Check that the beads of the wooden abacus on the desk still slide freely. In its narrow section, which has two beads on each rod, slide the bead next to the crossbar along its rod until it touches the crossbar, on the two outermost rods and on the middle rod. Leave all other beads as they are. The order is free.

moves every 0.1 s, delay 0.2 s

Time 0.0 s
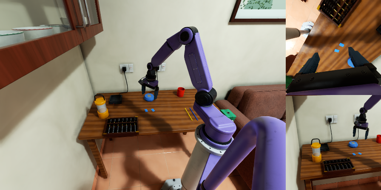C534 R511623426496600499421497561094e549519393

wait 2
Re496498498
hold
Re493497497
hold
Re492498496
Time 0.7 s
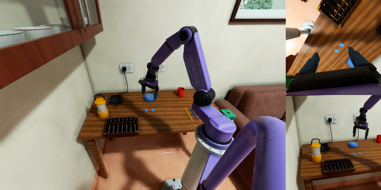C534 R511623426496600499421497561094e548519393

hold
Re493499495
hold
Re493499495
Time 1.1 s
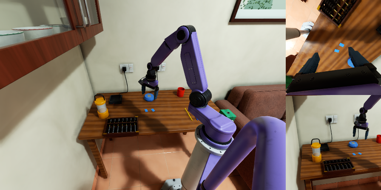C534 R511623426496600499421497561094e545518392

hold
Re492500495
hold
Re493500494
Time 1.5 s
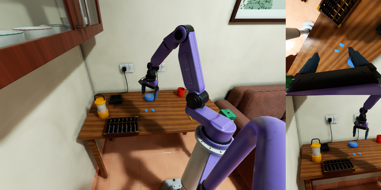C534 R511623426496600499421497561094e542517390

hold
Re493501494
R500500500500500500460
R496504499500503502460
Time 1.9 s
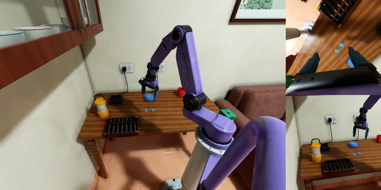C534 R511623426496600499421497561094e540517388

R491508498500507504460
R486512495501510507500
R482515494501513509460
R482517494500515510460
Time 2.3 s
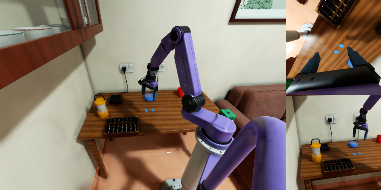C534 R509625426493600499424495565073e538518387

R482517493500515510460
R484515494501513509460
R485514494501512508500
R487513494500512508467e489507501
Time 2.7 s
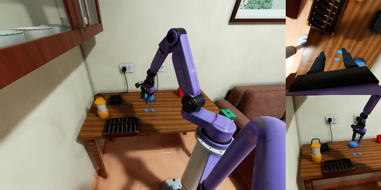C534 R501632423479598503441485579054e534520389

R489512495500511507500
R490511495500510506500
R490511494500510507500
R490511494501511507500
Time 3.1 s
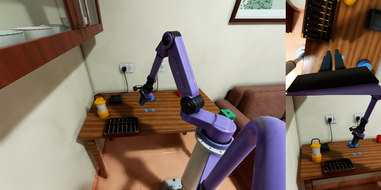C534 R496638420469595509458478588014e530523390

R490512495501511507500
R489513494501512508500
R489515492501514509500
R490515492501514509500e495520484
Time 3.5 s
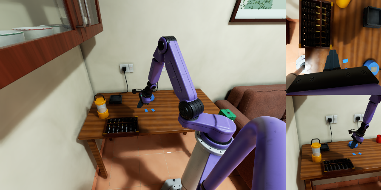C534 R491643418461591514475475593000e525528388

R491514492501514509500
R493512493500511507500
R496509495500508505500
R498504497500505503500
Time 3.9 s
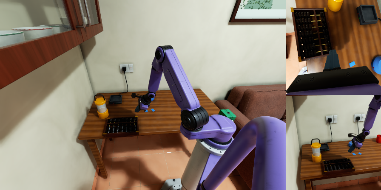C534 R486649414453585524498472596000e523537381

R499501499
hold
hold
R496506501
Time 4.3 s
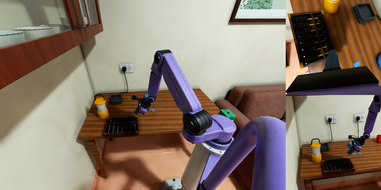C534 R485652413451583528508472596000e522540380

R492513503
R490519503500501500500
R490522503e487521509
R492521502e489519509
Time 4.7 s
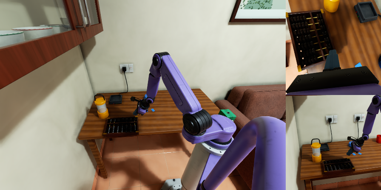C534 R483656414451583528508472596000e520543381

R496517502e493515506
R499512501e496511504
R500508500501500500500e498508502
R501505499
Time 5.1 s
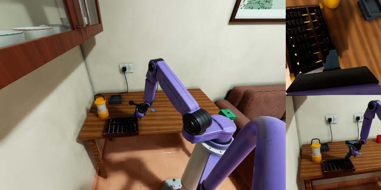C534 R480664414452583528508472596000e516551385

R500502497
R501502493
R501502491
R501502490
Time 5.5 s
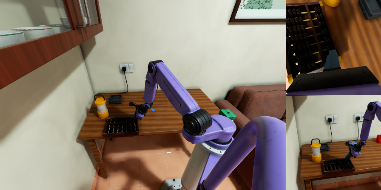C534 R480666414452582529508471595000e515553385

R501501490
R500501492e496499501
R500501496e496499504
R500498498
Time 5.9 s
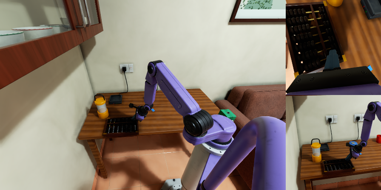C534 R481666410451582529508471595000e515552383

R499495498499500500500
R493490500
R484487502
R472487504501500501500
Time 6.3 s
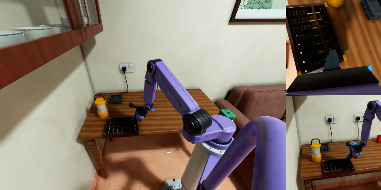C534 R480664409452583529509472595000e514551383

R464491505
R461496506500501502500
R465501506500501502500
R474504504
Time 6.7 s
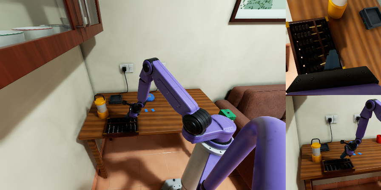C534 R467659411451582530509471595000e509548379

R484505502
R493503501
hold
hold
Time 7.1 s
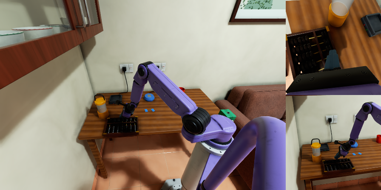C534 R457661413450581530510471595000e504552377

R500505500
R500510500501500501500
R500511500
R500508500
R501505499
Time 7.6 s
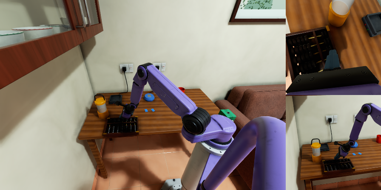C534 R457663413449581530510471595000e503555377

R501502498
R501501494
R501501491
R501501490
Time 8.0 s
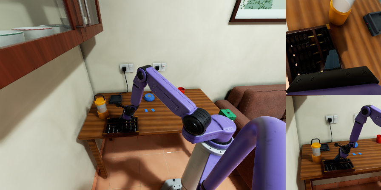C534 R457666412449580531510470595000e502557377

R501501491
R501501494
R501501496
R501498498
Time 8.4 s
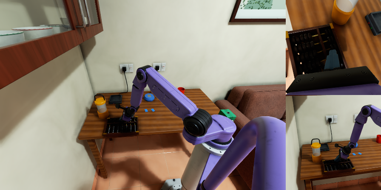C534 R457666408449580531511470595000e502556375

R500494499
R492489501
R484487503
R472488504500500501500
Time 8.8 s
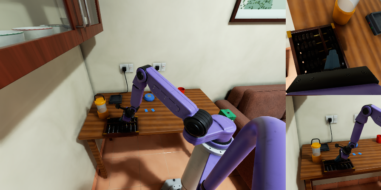C534 R458664407449580531510470595000e502555374

R463491505
R461496505501500501500
R465501506501500502500
R474503503
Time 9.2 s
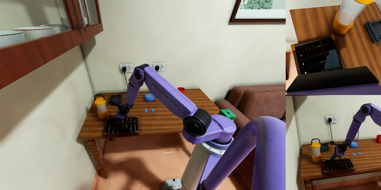C534 R446660409449580531511471595000e499554371

R485504502
R492503501
hold
hold
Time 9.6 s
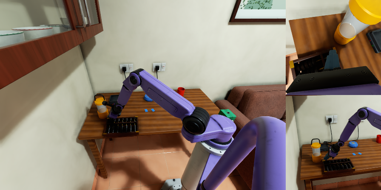C534 R435661411447579531511470595000e494559370

hold
R501506500500501500500
R501511499
R500511499
R500508500
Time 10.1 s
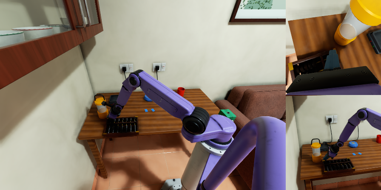C534 R434662411447579532512470595000e494560370

R500506499
R500502497
R501502494
R501502491
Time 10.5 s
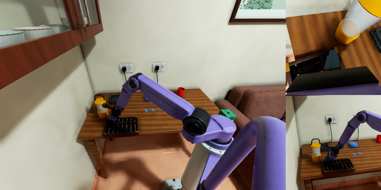C534 R434665411447579532512470595000e493564370

R501502490
R501502490
R500501493
R500501496
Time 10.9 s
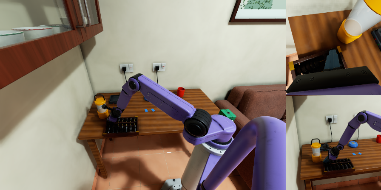C534 R434665408447579532512470595000e493563368

R500502498
hold
hold
R500497498
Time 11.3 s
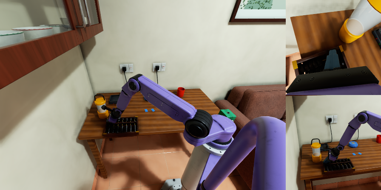C534 R435665406447579532512470595000e493563366

R501491498
R502482498
R504474498499500500540
R509463495500500500540
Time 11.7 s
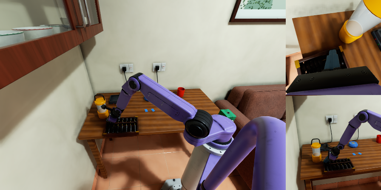C534 R435663405447579532512470595000e494562366

R514456492500500500540
R517456489500500500540
R519461489500500500540
R517471489500500500540
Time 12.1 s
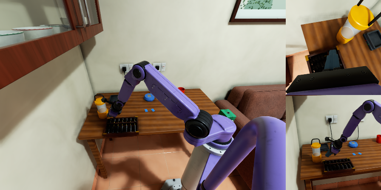C534 R440646403447579532512470595006e499547363

R514481492500500500540
R508491495500500500532
R502497499
hold
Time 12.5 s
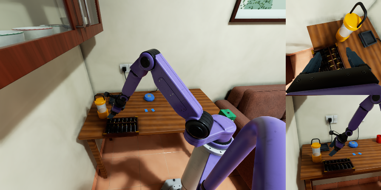C534 R446635398447579532512470595093e506534357

hold
hold
hold
hold
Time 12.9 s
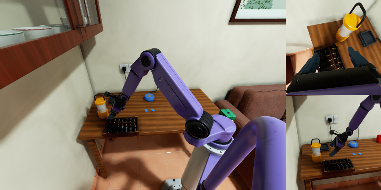C534 R446634398447579532512470595094e507534357

hold
hold
hold
hold
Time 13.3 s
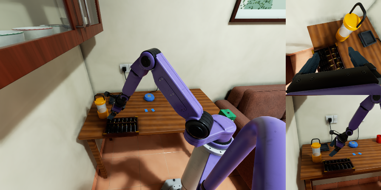C534 R446634398447579532512470595094e507534357

done
